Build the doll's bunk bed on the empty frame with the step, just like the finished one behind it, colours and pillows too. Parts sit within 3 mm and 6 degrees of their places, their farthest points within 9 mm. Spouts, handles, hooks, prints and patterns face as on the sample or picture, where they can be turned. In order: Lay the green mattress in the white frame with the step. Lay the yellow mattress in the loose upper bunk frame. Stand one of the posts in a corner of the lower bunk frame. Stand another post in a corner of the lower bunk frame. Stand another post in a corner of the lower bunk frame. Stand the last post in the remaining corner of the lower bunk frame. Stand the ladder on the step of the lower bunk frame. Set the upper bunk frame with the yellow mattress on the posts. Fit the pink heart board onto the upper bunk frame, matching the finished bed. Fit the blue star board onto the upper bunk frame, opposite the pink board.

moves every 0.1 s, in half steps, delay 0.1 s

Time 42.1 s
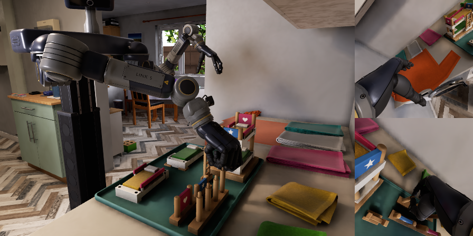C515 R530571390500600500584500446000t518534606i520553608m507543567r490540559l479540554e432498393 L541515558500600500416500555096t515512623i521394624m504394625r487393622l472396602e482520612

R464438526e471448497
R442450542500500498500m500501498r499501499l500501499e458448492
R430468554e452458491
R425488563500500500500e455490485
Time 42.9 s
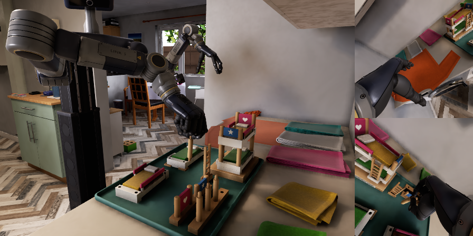C515 R508557412502600499584497445000t518535606i520553608m507545564r490542558l478541552e418487389 L540515558500600500416500555096t515512623i521394624m504394625r487393622l472396602e482520611

R510498600498500500500e566498530
R521498596e575504539
R533498592500500498500e579506548
R540500589e580508556
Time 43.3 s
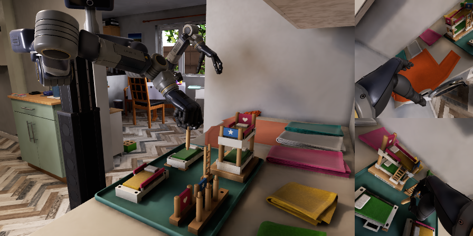C515 R510557433502600498584497446000t518535606i520553608m507545564r490542558l478541552e431486396 L541516558500600500416500555096t515512623i521394624m504394625r487393622l472396602e482520611

R542502586e577512561
R542504584500500498500e569512562
R538508575
R532512562
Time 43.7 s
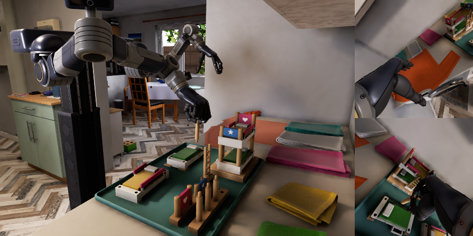C515 R520557453504600497584496445000t518535606i520553608m507545564r490542558l478541552e447488409 L541515558500600500416500555096t515512623i521394624m504394625r487393622l472396602e482520611

R518516538
R506516515
hold
hold
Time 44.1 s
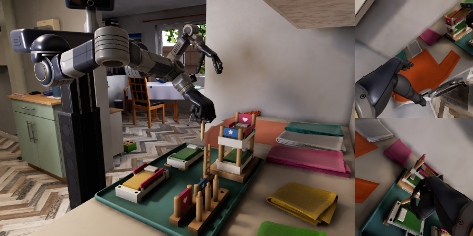C515 R525561463504600497584495445000t518535606i520553608m507545564r490542558l478541552e454493417 L541516558500600500416500555096t515512623i521394624m504394625r487393622l472396602e482519611

hold
R498500500
hold
R498506498498500498500
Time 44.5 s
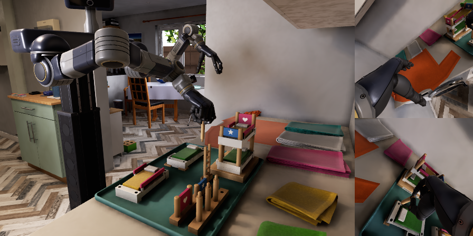C515 R525561463504600497584495445000t518535606i520553608m507545564r490542558l478541552e454493417 L540515558500600500416500555096t515512623i521394624m504394625r487393622l472396602e482520611

R496512499
R496518499497500496500
R496520501497500496500e505506505
R498518500e505506505
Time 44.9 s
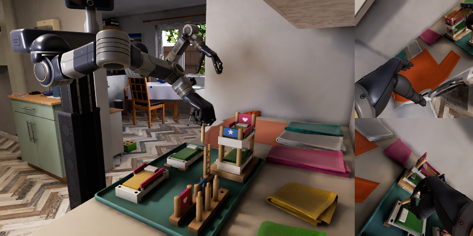C515 R525564462505600496583493445000t518535606i520553608m507545564r490542558l478541552e455494417 L540515558500600500416500555096t515512623i521394624m504394625r487393622l472396602e482520611

R498516500500500498500e505506505
R498516498
R496514499
R496512499
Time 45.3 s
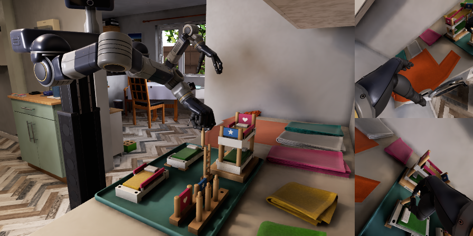C515 R525568463507600495584492446000t518535606i520553608m507545564r490542558l478541552e456495418 L541515558500600500416500555096t515512623i521394624m504394625r487393622l472396602e482519611

R496512501
hold
hold
hold
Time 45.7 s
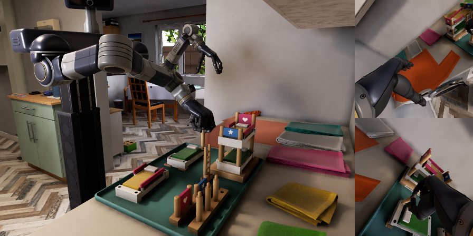C515 R525570463507600495583491445000t518535606i520553608m507545564r490542558l478541552e456497418 L540515558500600500416500555096t515512623i521394624m504394625r487393622l472396602e482519611

R498510498
R496516499
R496518499
R496520499
R496516499
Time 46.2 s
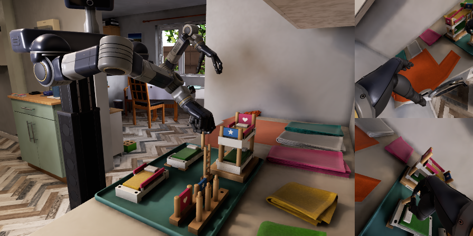C515 R525572463507600495583491446000t518535606i520553608m507545564r490542558l478541552e456498418 L540515558500600500416500555096t515512623i521394624m504394625r487393622l472396602e482520611

hold
R496506499
R496500499
hold
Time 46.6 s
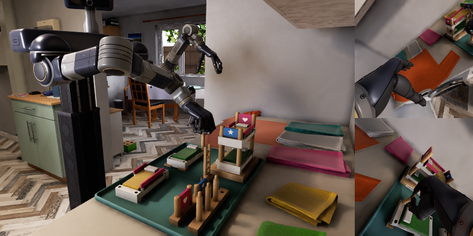C515 R525572463507600495583491445000t517535605i520553607m507545564r490542558l478541552e456498418 L540515558500600500416500555096t515512623i521394624m504394625r487393622l472396602e482520611

R496500499
hold
hold
Rt501502500i500496498
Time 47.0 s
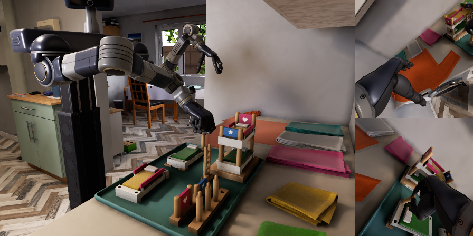C515 R525572462507600495583491445000t518535606i520553608m507545564r490542558l478541552e456498418 L540515558500600500416500555096t515512623i521394624m504394625r487393622l472396602e482520611

Rt500501500i500499499
R496498499t500499500i500501500
Rt500498500i500502500
R498500500t500496500i500503500
R498498500t500495500i500504500
R496488501t500494500i499508500m500499504r500500502l500498502
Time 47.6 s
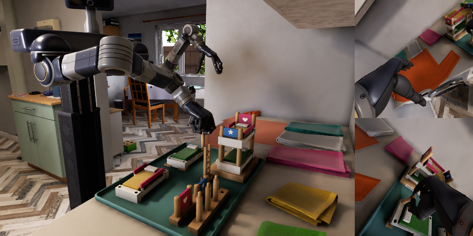C515 R525572462507600495583492445003t517533606i519556608m507545564r490542558l478541552e456498418 L541515558500600500416500555096t515512623i521394624m504394625r487393622l472396602e482519611

R495476497m500500506l501498503e496482499
R489466482t500501501i499504500m500500506r500499506l501498503
R478464463m500500505l501500505
R464470441500500502500m500499504r500501503l500500504
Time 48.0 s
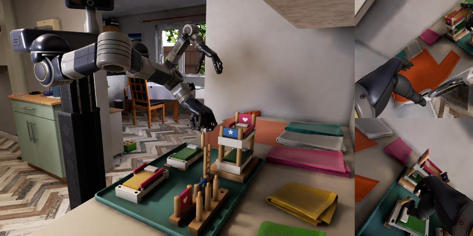C515 R524567461507600495583492446011t517528606i518563608m507544570r490541561l479539555e455495416 L541515558500600500416500555096t515512623i521394624m504394625r487393622l472396602e482519611

R457474422502500502500r500500502e440474439
R459480409502500502500e431474438
R466484404503500504500e430482444
R480488402r500499501e434490452
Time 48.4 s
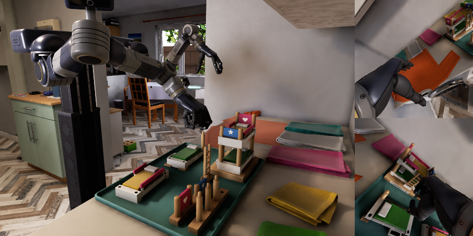C515 R516562445506600496584493445009t517530607i518563608m507543574r490541565l478539559e442489403 L540515558500600500416500555096t515512623i521394624m504394625r487393622l472396602e482519611

R490490400502500502500e439494461
R500490399
R506492400500500502500
R510496399503500504500
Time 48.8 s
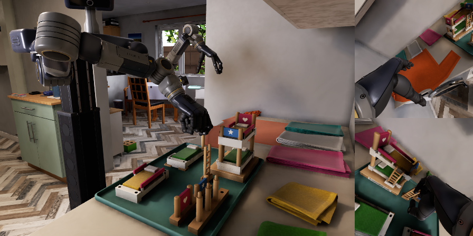C515 R515559422504600497584495445009t517530607i518563608m507543574r490540566l478539559e428488393 L540515558500600500416500555096t515512623i521394624m504394625r487393622l472396602e482520611

R514496398e473512484
R518498400500500502500e486514490
R523504403500500502500e497524492
R522518409e505536493
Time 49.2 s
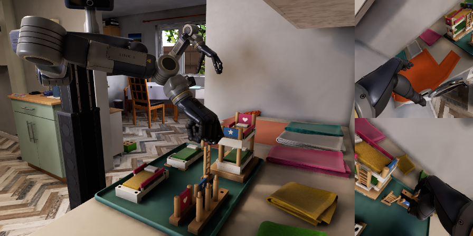C515 R518559400501600499584498445009t517530607i518563608m507543574r490540566l478539559e422491390 L540515558500600500416500555096t515512623i521394624m504394625r487393622l472396602e482520611

R519534416502500502500e510538496
R513552439
R505560469
R500550490
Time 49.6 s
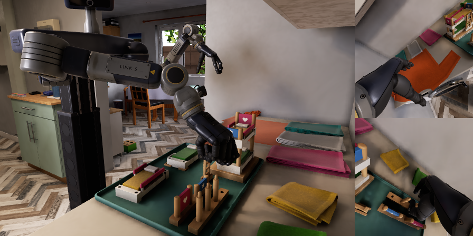C515 R523566382500600501584501445009t517530607i518563608m507543574r490540566l478539559e424499389 L540515558500600500416500555096t515512623i521394624m504394625r487393622l472396602e482520612

R498530498
R496512501
R496504501
hold
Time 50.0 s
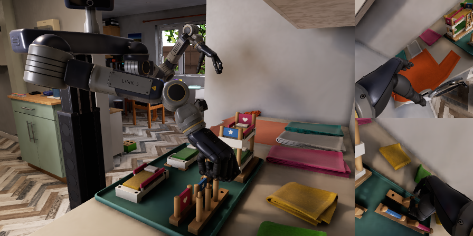C515 R524574381500600500584500445009t517530607i518563608m507543574r490540566l478539559e424504388 L540515558500600500416500555096t515512623i521394624m504394625r487393622l472396602e482520612

hold
Rt500505500i500496500
Ri500495500
Ri500495500
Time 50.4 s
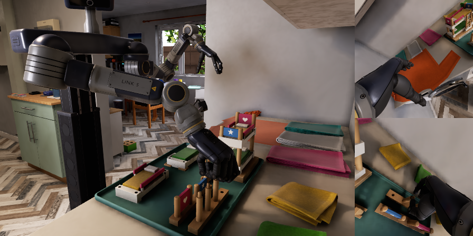C515 R524574381500600500584500445005t517532607i518561608m507543574r490540566l478539559e424504388 L540515558500600500416500555096t515512623i521394624m504394625r487393622l472396602e482520612

Rt500502500i500495500
R496498501i501495500
Rt500502500i501495500
R498498500t500499499i500499499
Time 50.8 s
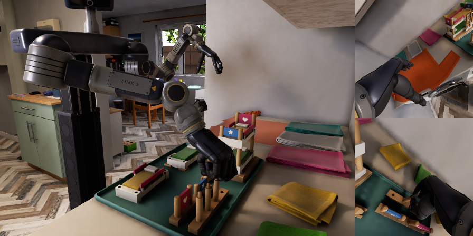C515 R524574381500600500584500445000t517535607i519556609m507543574r490540566l478539559e424504388 L540515558500600500416500555096t515512623i521394624m504394625r487393622l472396602e482520612

Rt500501498i500498498m500500499r500500499
Rt501503497i501497497m500500497r500500497l501500497
Rt501504498i501496498
Rm500500497r500500497
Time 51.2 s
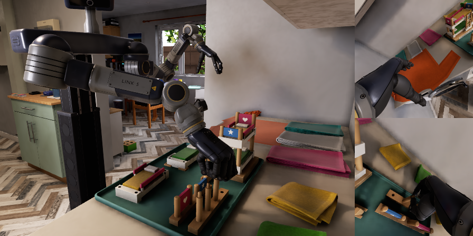C515 R524574381500600500584500445000t518535606i519554607m507543572r490540564l479539557e425504388 L540515558500600500416500555096t515512623i521394624m504394625r487393622l472396602e482520612

Ri500497499m500500497r500500497l501501498
Ri500497499m500500497l501501498
Rt500504499m500500497r500500497l500500498
Rm500500497r500501498l500500498
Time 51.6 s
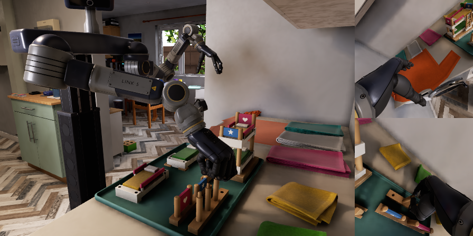C515 R524574381500600500584500445000t518535606i519554608m507543568r490540561l479540555e425504388 L540515558500600500416500555096t515512623i521394624m504394625r487393622l472396602e482520612

hold
R496496501
R496486501i501496498m500501499r500501499l500501499
R496472503
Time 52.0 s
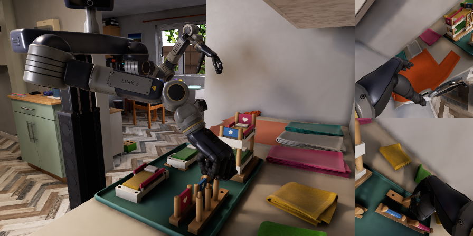C515 R524574381500600500584500445000t517536606i519554608m507543566r490541559l479540553e424504388 L540515558500600500416500555096t515512623i521394624m504394625r487393622l472396602e482520612

R494452511e498468502
R488436524t501504498r500501499
R478440552498500498500
R468454578
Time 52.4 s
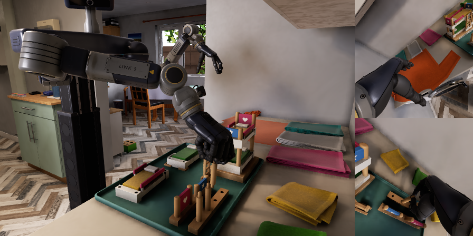C515 R522563385500600500584500445000t517536606i519554608m507544565r490542558l478541552e423497388 L540515558500600500416500555096t515512623i521394624m504394625r487393622l472396602e482520612

R462472591e493460507
R463486595500500500500e497466509
R463494597500500498500e506476509
R465498599e514480512
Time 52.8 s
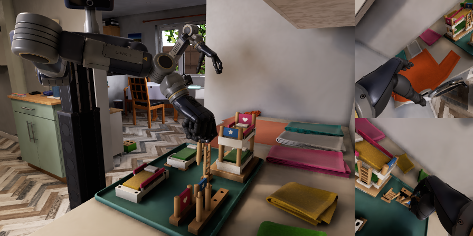C515 R514557405502600498584498445000t518536606i519554608m507544565r490542557l478541552e420489389 L540515558500600500416500555096t515512623i521394624m504394625r487393622l472396602e482520612

R469498600e527484518
R472498602500500500500e536488521
R478498603e547492527
R484500602500500498500e556494536
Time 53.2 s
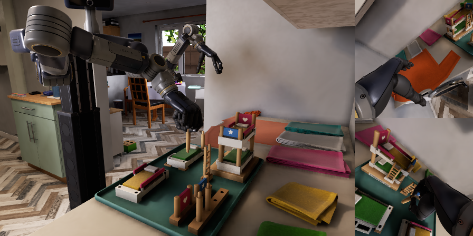C515 R508557428503600498584497445000t518536606i519554608m507544565r490542557l478541552e425484393 L540515558500600500416500555096t515512623i521394624m504394625r487393622l472396602e482520611

R492498603e563498543
R500498603e569500550
R512500601500500500500
R520502598
